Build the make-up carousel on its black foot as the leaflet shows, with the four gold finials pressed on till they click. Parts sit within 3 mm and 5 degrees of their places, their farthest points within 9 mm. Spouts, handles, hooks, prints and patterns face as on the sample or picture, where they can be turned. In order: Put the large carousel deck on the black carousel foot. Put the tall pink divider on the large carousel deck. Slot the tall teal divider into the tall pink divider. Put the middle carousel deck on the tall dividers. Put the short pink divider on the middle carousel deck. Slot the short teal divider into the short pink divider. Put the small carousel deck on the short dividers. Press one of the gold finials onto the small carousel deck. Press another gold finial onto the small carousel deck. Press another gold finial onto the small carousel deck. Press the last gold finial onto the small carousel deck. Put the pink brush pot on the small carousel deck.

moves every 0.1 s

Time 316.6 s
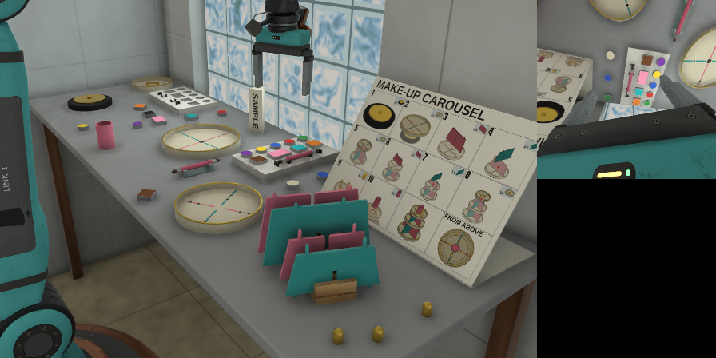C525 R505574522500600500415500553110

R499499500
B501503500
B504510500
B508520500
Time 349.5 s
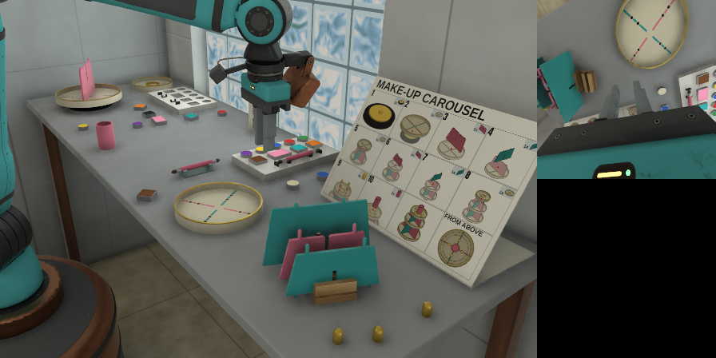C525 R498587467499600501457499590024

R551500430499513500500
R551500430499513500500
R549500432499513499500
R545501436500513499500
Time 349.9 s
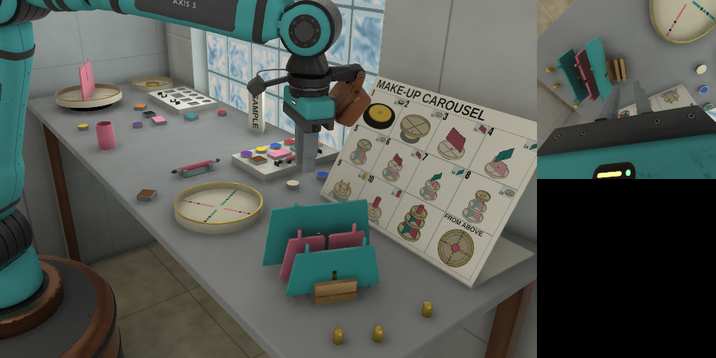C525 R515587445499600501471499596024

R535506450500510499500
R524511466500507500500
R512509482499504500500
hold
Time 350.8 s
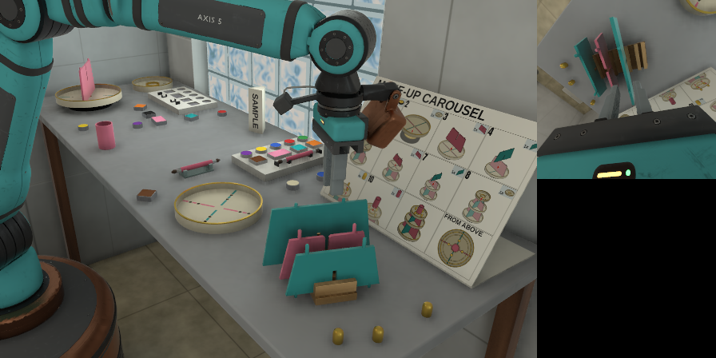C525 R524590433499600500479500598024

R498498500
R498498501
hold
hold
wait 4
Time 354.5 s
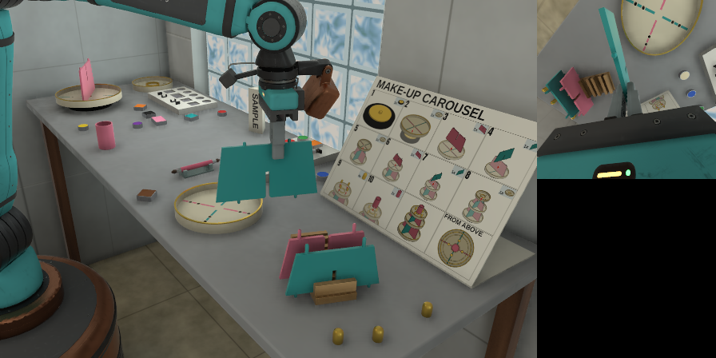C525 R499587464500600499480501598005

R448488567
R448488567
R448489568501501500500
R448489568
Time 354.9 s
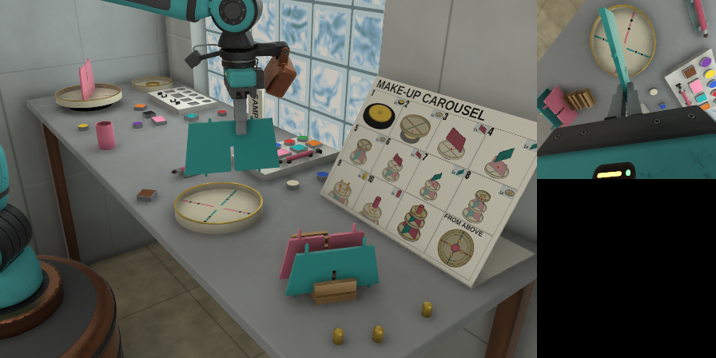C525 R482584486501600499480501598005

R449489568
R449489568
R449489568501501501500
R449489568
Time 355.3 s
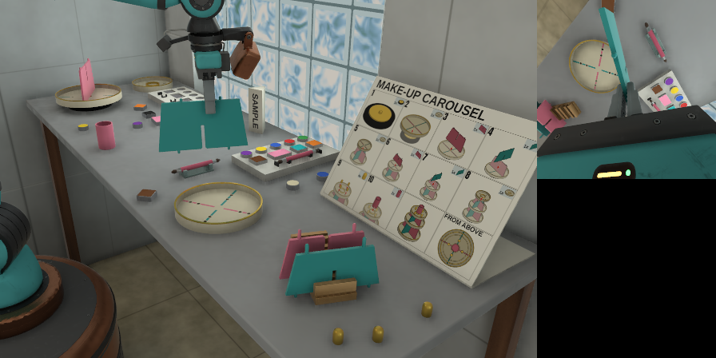C525 R464581509501600499481501598005

R449489568
R449489569
R449489569
R448489569501501500500
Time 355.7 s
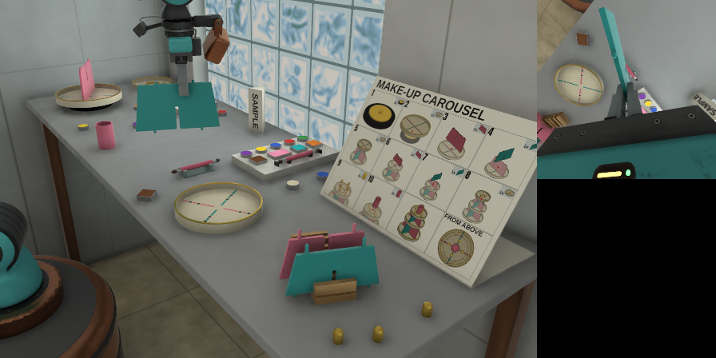C525 R447578532500600499482501598005

R449489569
R449489569
R450489569
R449489569
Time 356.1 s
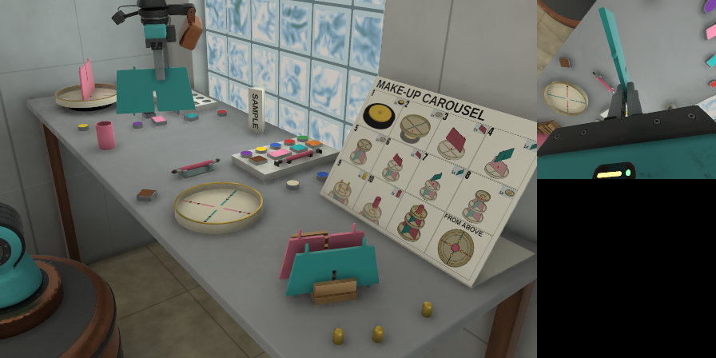C525 R432575552501600499483501598005

R450489569501501501500
R449490569
R450490569
R450490569
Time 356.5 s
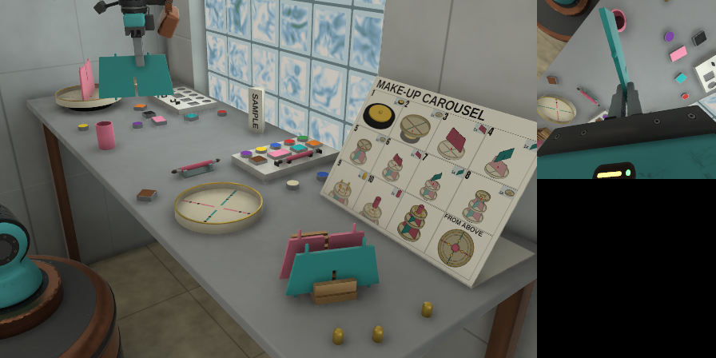C525 R413572578501600500483501599005

R450490570
R450490570500501501500
R449491570
R450490570
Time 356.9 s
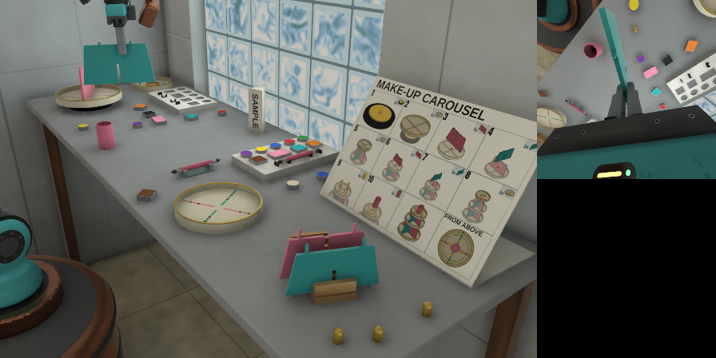C525 R396569601501600499484501599005

R450491571
R450491571501501501500
R450492571
R450493571
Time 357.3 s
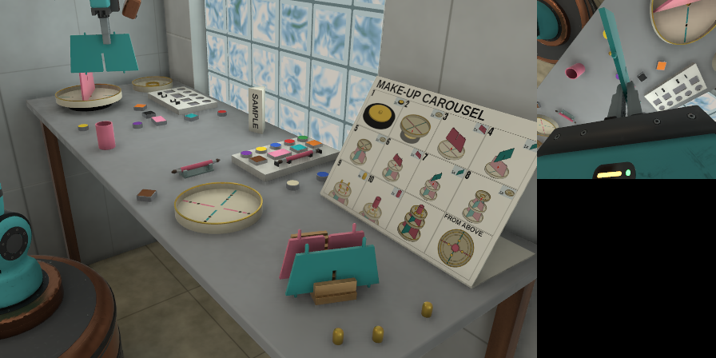C525 R379566624501600499485501599005

R451493571
R451494571
R452495571501501500500
R454498569
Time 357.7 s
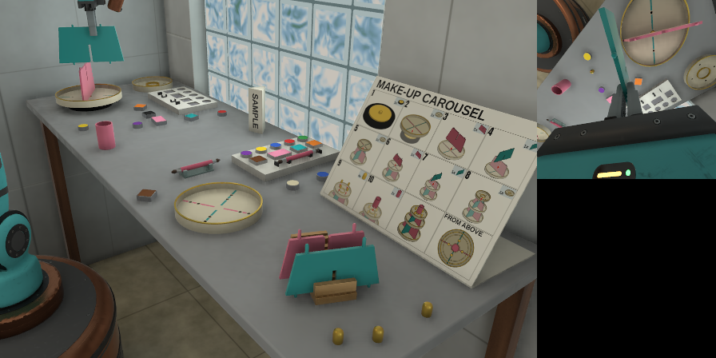C525 R364565644501600499485501599005

R458501565
R467507551500501501500
R478511535
R489510518
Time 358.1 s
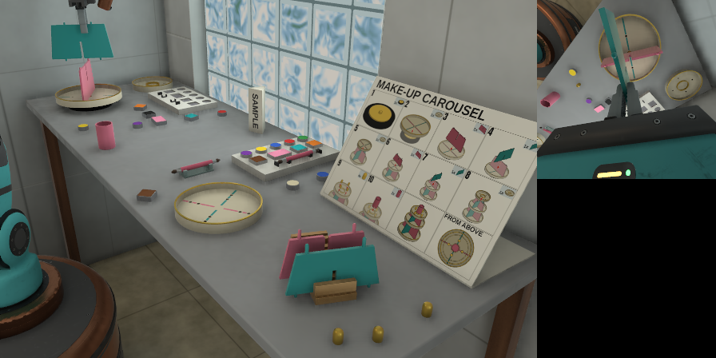C525 R349567666501600499486501599005

hold
hold
hold
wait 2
R501498499
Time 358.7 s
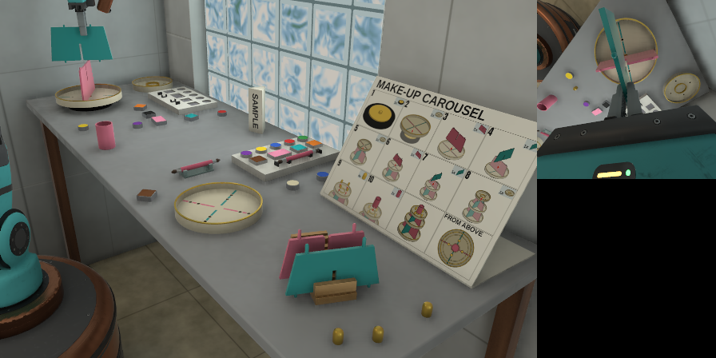C525 R348568668500600500487500599005

R502498498
hold
hold
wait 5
R501502499
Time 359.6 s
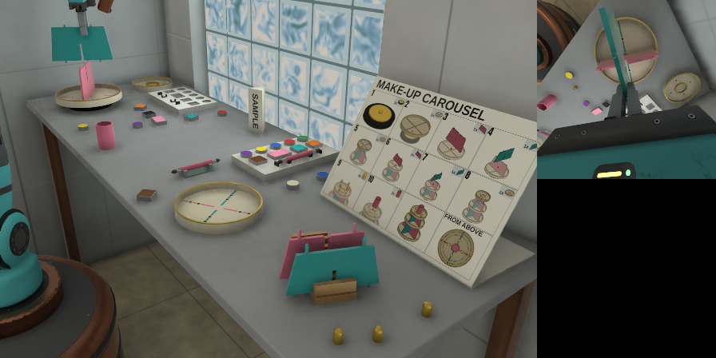C525 R349568668500600500487500599005

R501506500501500501500
R501507500
R501506500
R500504499
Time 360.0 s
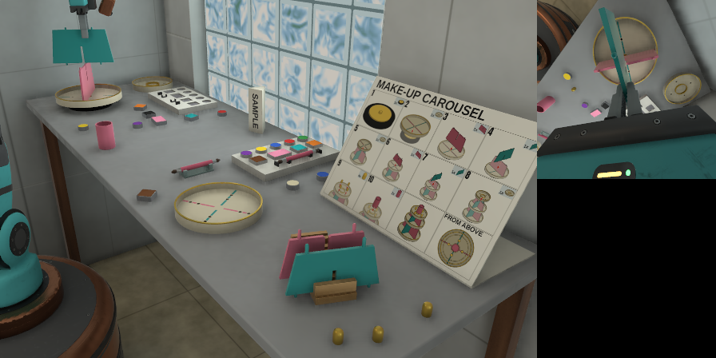C525 R349571668499600500487500599005

R500505499
R500507498
R500510498
R500514498
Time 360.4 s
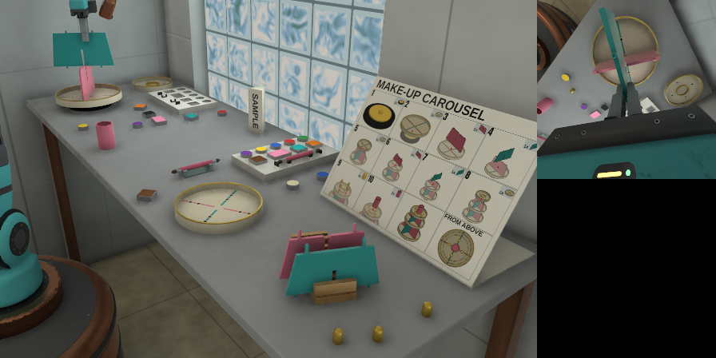C525 R349574668499600500487500599005

R500518499
R501523499
R501526499
R501525499
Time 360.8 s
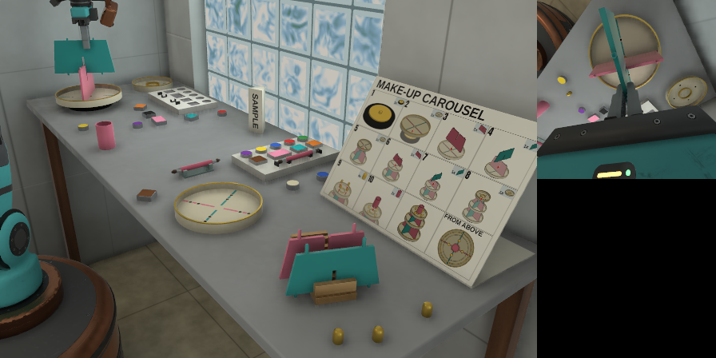C525 R349580668499600501487499599005

R500526499
R500525499
R500526499
R500525499
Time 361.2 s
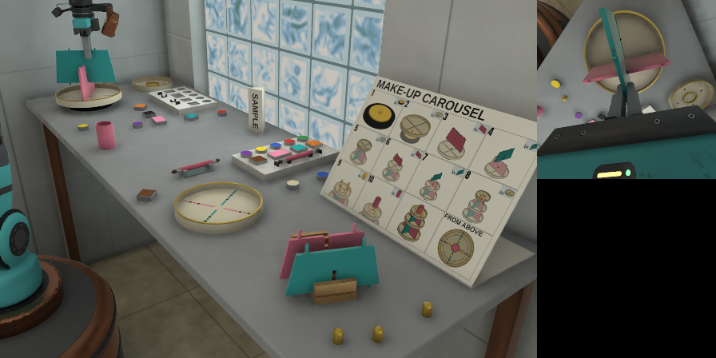C525 R349588668499600501487499599005

R500525499
R500519498
R501515498
R500511498
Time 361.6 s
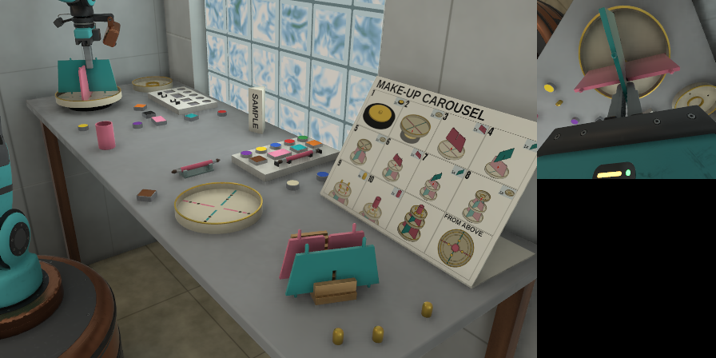C525 R349596668499600500487500599005

R500507499
R500506499
R500506499
R500505498
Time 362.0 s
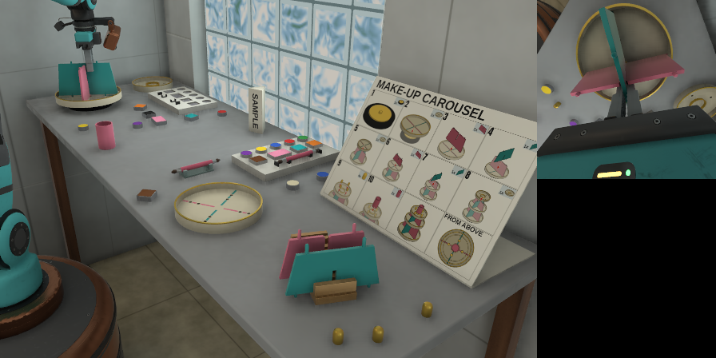C525 R349598668499600500487500599005

R500506499
R500505499
hold
hold
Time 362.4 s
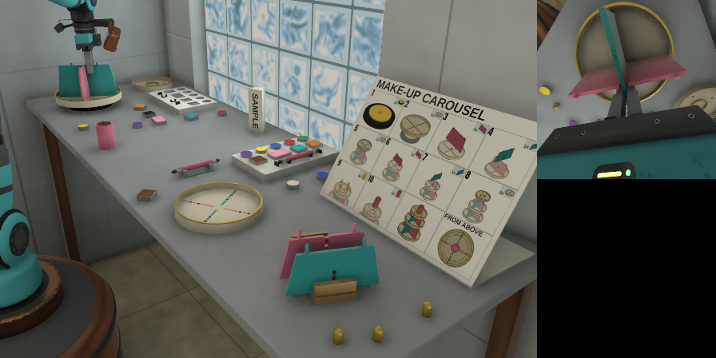C525 R349599668500600500487500599005

R501500499
R501499499500500500514
hold
hold
R500497498
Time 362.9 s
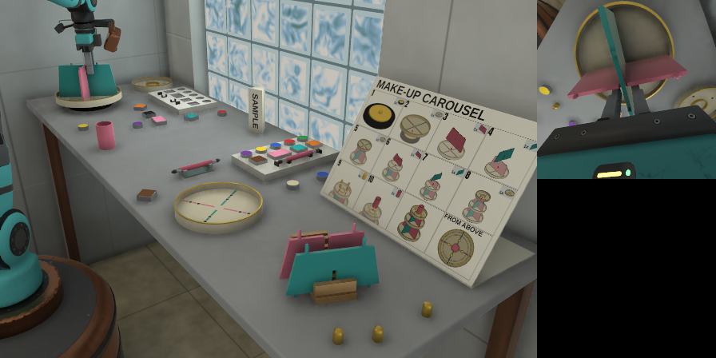C525 R349599668500600500487500599019

R500495498
R500487498
R500476498
R503467494
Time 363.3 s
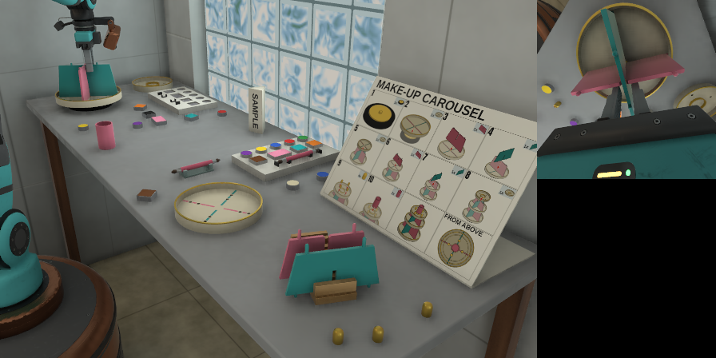C525 R349596668500600500487500599019

R508465486
R519474469
R530484452
R540495438
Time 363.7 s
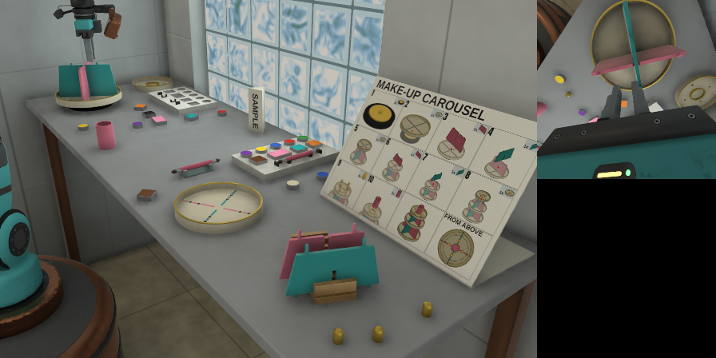C525 R354587660500600500487499599019

R545501431
R548506429
R548508429
R549509429
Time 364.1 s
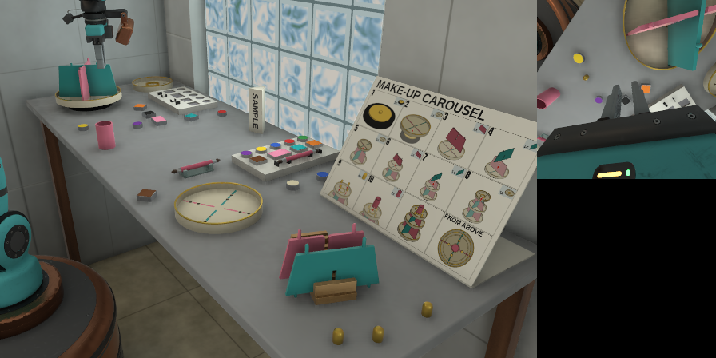C525 R368588640499600501487499599019

R549510429
R550510429499501499500
R550511429
R550511430
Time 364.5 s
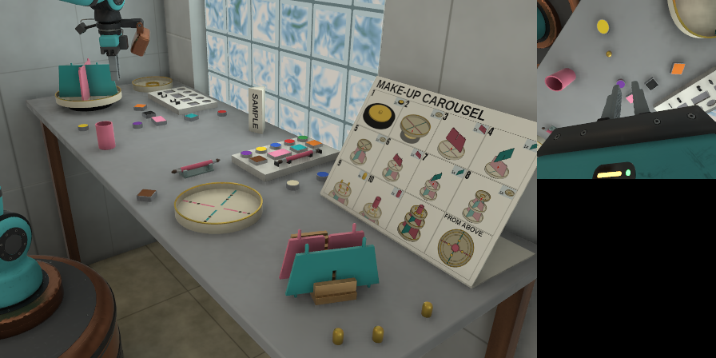C525 R387592614499600501488499599019

R550512430
R550512431
R550512430
R550512430
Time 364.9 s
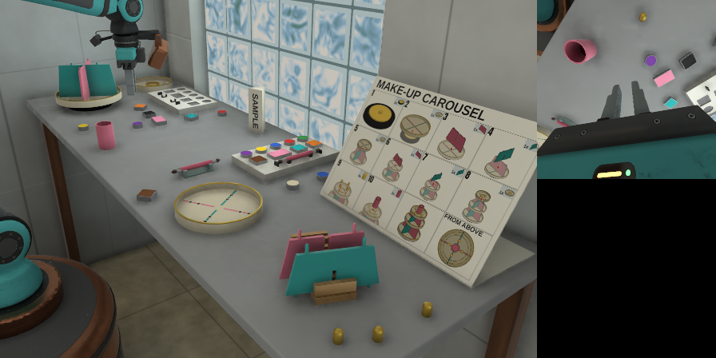C525 R402596594499600501488499599019

R550512430
R550512431499501499500
R550512431
R550512430
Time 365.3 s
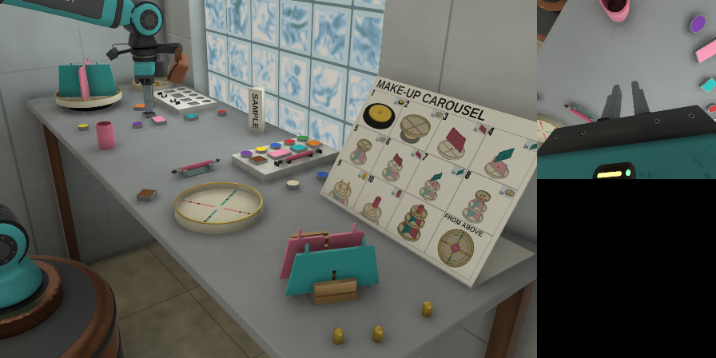C525 R421601568499600501489499599019

R550511430
R550511430
R551511430
R551511430
